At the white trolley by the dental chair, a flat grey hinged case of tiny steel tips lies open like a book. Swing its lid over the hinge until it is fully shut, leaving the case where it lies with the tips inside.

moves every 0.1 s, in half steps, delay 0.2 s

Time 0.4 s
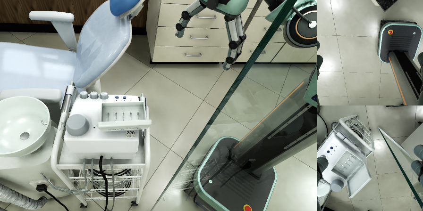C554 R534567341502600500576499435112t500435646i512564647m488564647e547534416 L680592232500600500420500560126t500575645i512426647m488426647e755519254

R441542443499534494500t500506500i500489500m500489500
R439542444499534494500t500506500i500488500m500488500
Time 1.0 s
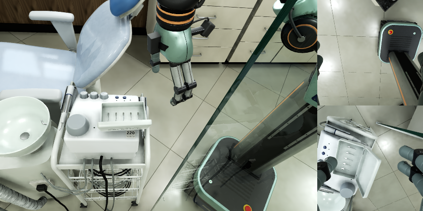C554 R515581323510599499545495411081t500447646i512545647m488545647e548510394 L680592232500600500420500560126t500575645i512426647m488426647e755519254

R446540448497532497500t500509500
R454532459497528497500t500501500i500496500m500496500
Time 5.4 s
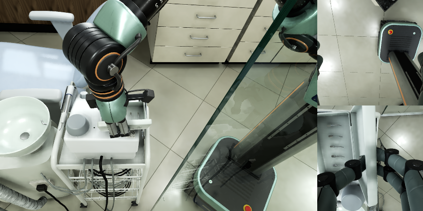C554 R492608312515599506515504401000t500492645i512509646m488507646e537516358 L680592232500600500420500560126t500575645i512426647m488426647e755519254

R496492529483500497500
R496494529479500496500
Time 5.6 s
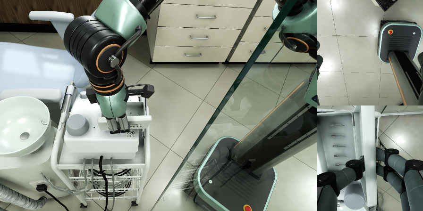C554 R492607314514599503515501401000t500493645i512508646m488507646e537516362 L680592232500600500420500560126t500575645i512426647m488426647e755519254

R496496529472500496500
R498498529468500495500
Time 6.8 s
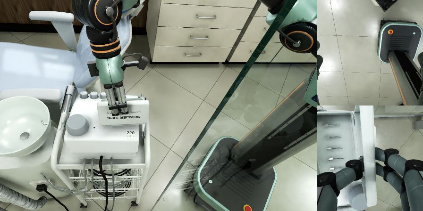C554 R490606324520594471514468406000t500493645i512508646m488507646e534532394 L680592232500600500420500560126t500575645i512426647m488426647e755519255

R507496484
R505496485
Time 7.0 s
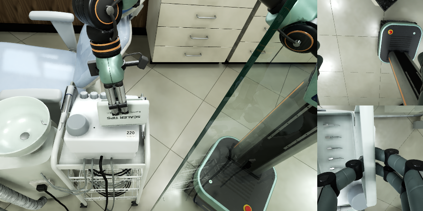C554 R490606323520593470514467407000t500493645i512508646m488507646e534532395 L680592232500600500420500560126t500575645i512426647m488426647e755519255

R504498489
hold
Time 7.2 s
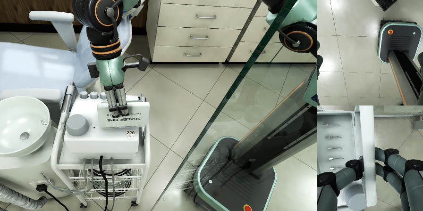C554 R491606321520593470514467407000t500493645i512508646m488507646e534530392 L680592232500600500420500560126t500575645i512426647m488426647e755519255

R501500506
R501500512
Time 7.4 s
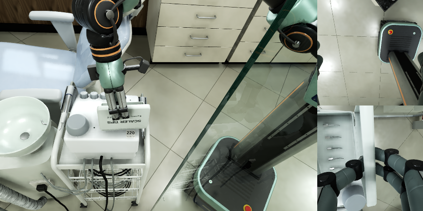C554 R491606320520593470514467407000t500493645i512508646m488507646e534529391 L680592232500600500420500560126t500575645i512426647m488426647e755519255

R499500516
R499500516
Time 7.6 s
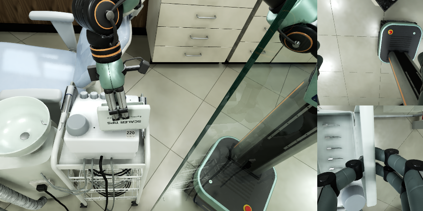C554 R491606320520593470514467407000t500493645i512508646m488507646e534529391 L680592232500600500420500560126t500575645i512426647m488426647e755519254

R499500515
R501500512
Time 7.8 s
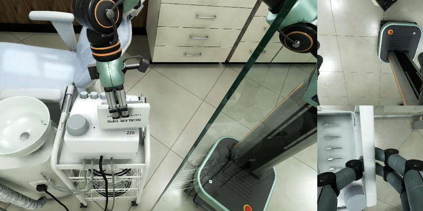C554 R491606322520593470514467407000t500493645i512508646m488507646e534530393 L680592232500600500420500560126t500575645i512426647m488426647e755519254

R502500510
hold
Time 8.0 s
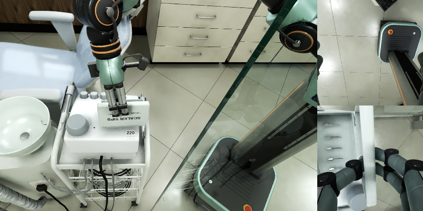C554 R490607323520593470514467407000t500493645i512508646m488507646e534532394 L680592232500600500420500560126t500575645i512426647m488426647e755519254

hold
hold
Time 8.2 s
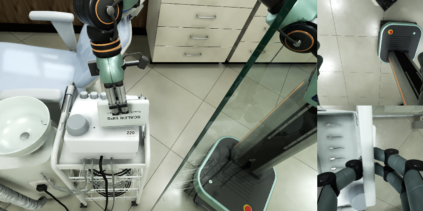C554 R490607324520593470514467407000t500493645i512508646m488507646e534533396 L680592232500600500420500560126t500575645i512426647m488426647e755519254

R502500502496500501500
R501500504492500500500
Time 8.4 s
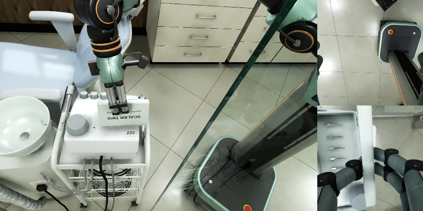C554 R490607324520593470514467407000t500493645i512508646m488507646e534533396 L680592232500600500420500560126t500575645i512426647m488426647e755519255

R501498504487500497500
R502498502485500497500m500481490
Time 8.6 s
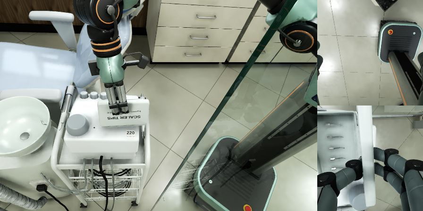C554 R490607324519593469514466407000t500493645i512508646m488507646e534534397 L680592232500600500420500560126t500575645i512426647m488426647e755519255

R502500502487500499500
R502498502489500498500
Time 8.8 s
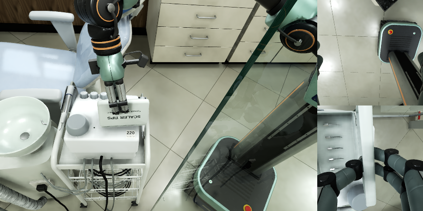C554 R490607324520591465513462409000t500493645i512508646m488507646e534538399 L680592232500600500420500560126t500575645i512426647m488426647e755519254

hold
R502498500
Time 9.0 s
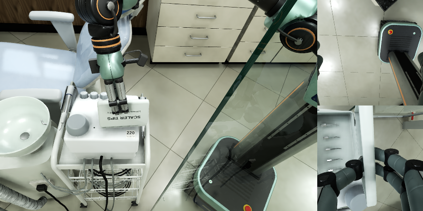C554 R490607324521589460513457411000t500493645i512508646m488507646e535543403 L680592232500600500420500560126t500575645i512426647m488426647e755519254

hold
hold
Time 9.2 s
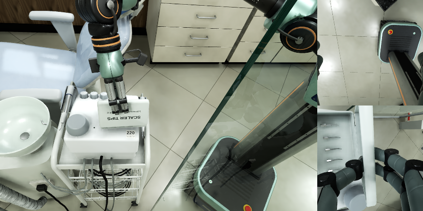C554 R490607324522588458513455412000t500493645i512508646m488507646e535545404 L680592232500600500420500560126t500575645i512426647m488426647e755519254

hold
hold
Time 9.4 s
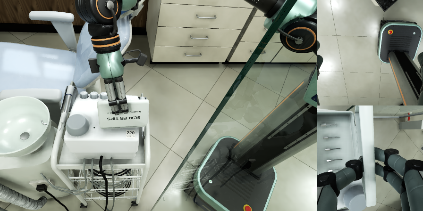C554 R490607324522588458513455412000t500493645i512508646m488507646e535545403 L680592232500600500420500560126t500575645i512426647m488426647e755519254

R504498499502500502500t500512494i500491496m500490495
R504498499504500501500t500499500i500499500m500499500
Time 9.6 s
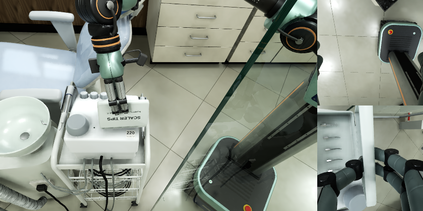C554 R490607324522588458513455412000t500493645i512508646m488507646e535545403 L680592232500600500420500560126t500575645i512426647m488426647e755519254

R502498502509500502500t500498500i500501500m500501500
R502500508513500501500t500498500i500503500m500503500
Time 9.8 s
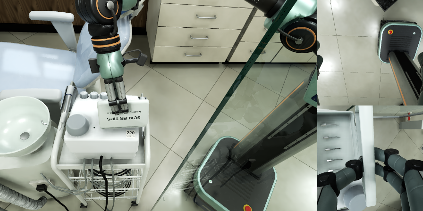C554 R490607324521589459513455411000t500492645i512508646m488507646e535544403 L680592232500600500420500560126t500575645i512426647m488426647e755519254

R499502516515500503500t500497500i500504500m500504500
R499502525517500503500t500492500i500508500m500508500
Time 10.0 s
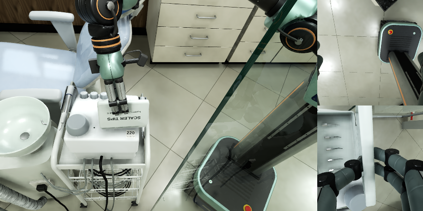C554 R490607324521590461513458410001t500490645i512509646m488508646e535541401 L680592232500600500420500560126t500575645i512426647m488426647e755519255

R498502531519500502500t500484500i500516500m500517500
R496504531519500504500t500483500i500516500m500517500
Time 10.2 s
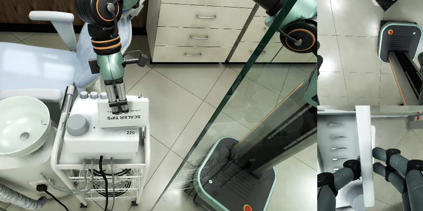C554 R490607326520592467514464408004t500489645i512511646m488510646e534538400 L680592232500600500420500560126t500575645i512426647m488426647e755519255

R498502521m500512500
R502500508504500501500
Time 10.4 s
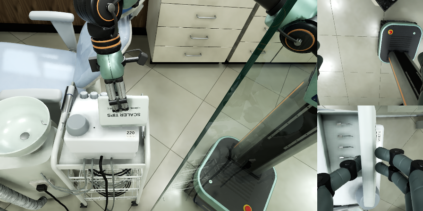C554 R490608329519594473514470406017t500483645i512517646m488517646e535537399 L680592232500600500420500560126t500575645i512426647m488426647e755519255

hold
hold
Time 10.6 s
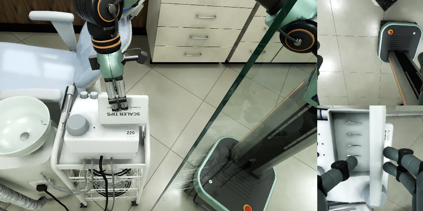C554 R489608331518596478514475404037t500473645i512527646m488527647e535537399 L680592232500600500420500560126t500575645i512426647m488426647e755519255

hold
hold
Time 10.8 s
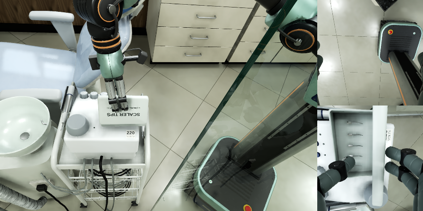C554 R489608331518596478514476404041t500471645i512528646m488528647e535537399 L680592232500600500420500560126t500575645i512426647m488426647e755519255

hold
hold
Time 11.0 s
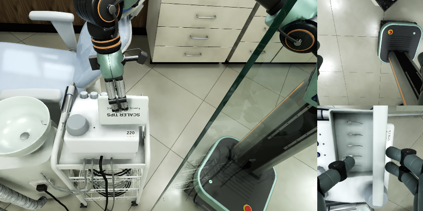C554 R489608331518596478514476404041t500471645i512529646m488528647e535537399 L680592232500600500420500560126t500575645i512426647m488426647e755519255

R504498501
hold
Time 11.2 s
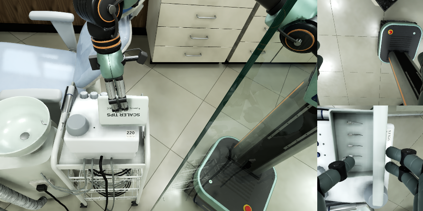C554 R489608331518596478514476404041t500471645i512529646m488528647e535537399 L680592232500600500420500560126t500575645i512426647m488426647e755519255

hold
hold
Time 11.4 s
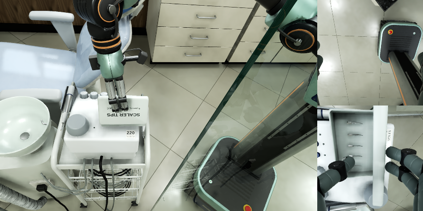C554 R489608331518596478514476404041t500471645i512529646m488528647e535537399 L680592232500600500420500560126t500575645i512426647m488426647e755519255

hold
hold
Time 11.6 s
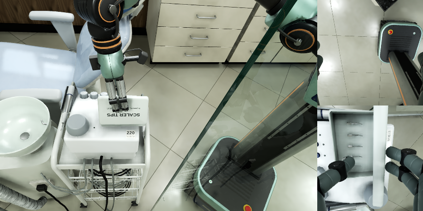C554 R489608331518596478514476404041t500471645i512529646m488528647e535537399 L680592232500600500420500560126t500575645i512426647m488426647e755519255

hold
R501486504504500501500
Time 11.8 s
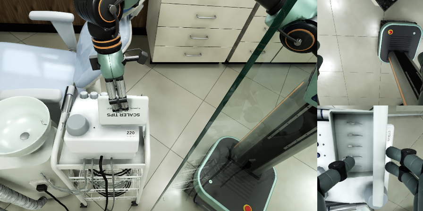C554 R489608331518596478514476404041t500471645i512529646m488528647e535537399 L680592232500600500420500560126t500575645i512426647m488426647e755519255

R501474506508500500500
R502464508511500502500
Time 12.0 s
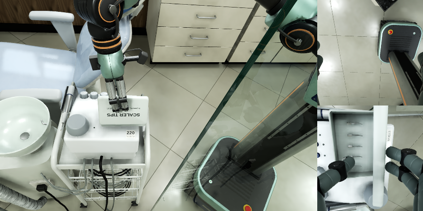C554 R489608331518596478514476404041t500471645i512529646m488528647e535537399 L680592232500600500420500560126t500575645i512426647m488426647e755519255

R503460512513500501500
R501466516515500501500
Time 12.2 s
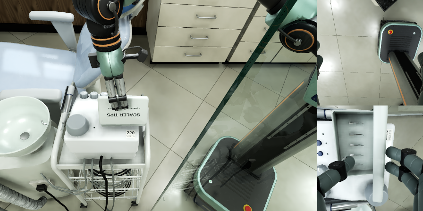C554 R489606332518597481514479403041t500471645i512529646m488528647e535534397 L680592232500600500420500560126t500575645i512426647m488426647e755519255

R499480516515500501500
R499494516515500501500
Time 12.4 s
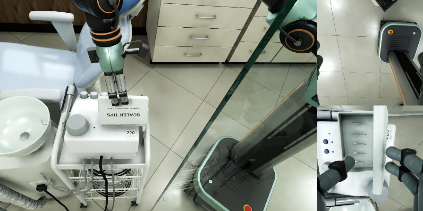C554 R489602333517597486514483402041t500471645i512529646m488528647e536530396 L680592232500600500420500560126t500575645i512426647m488426647e755519255

R500508518513500501500
R500516520511500502500
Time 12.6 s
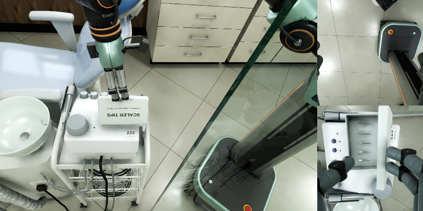C554 R489599335517598491514489402041t500470645i512529646m488528647e536528394 L680592232500600500420500560126t500575645i512426647m488426647e755519255

R501520522509500502500
R500526527
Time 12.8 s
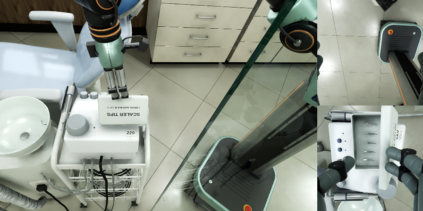C554 R489600337517599496514494401041t500471645i512529646m488528646e536527393 L680592232500600500420500560126t500575645i512426647m488426647e755519255

R500534529502500500500
R500540527
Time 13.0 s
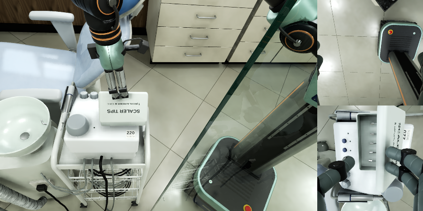C554 R489603339516599500514497401041t500470645i512529646m488528646e536528394 L680592232500600500420500560126t500575645i512426647m488426647e755519254

R500540520
R501536512
